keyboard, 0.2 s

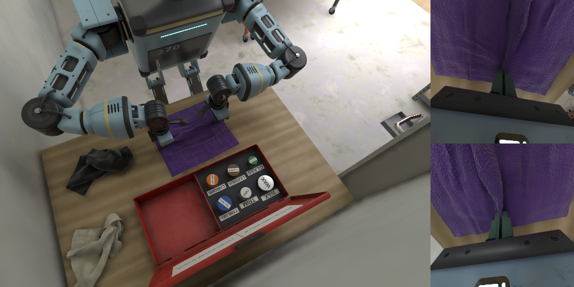R -158 856 424, 1 100 -1, 48 -1 -87, 2. L 42 856 539, 0 100 1, -48 -1 87, 2. Base. Camera 1690, 4 89 45, 100 -5 0

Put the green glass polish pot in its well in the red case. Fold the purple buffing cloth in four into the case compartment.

R> r11 x1 L> d1 r11
